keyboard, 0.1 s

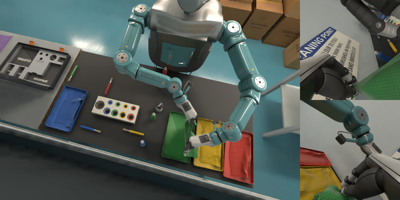R 234 802 219, 28 93 -25, 35 -34 -87, 0, tips 15 40 125, 22 49 125, 3 47 126. L 199 803 72, -33 88 -35, 93 37 5, 0, tips 13 -40 125, 24 -48 125, 4 -48 125. Base. Camera 1003, 1 92 38, 100 -2 0

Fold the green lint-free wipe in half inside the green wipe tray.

R> a6 f4 w2 L> a6 f4 w2
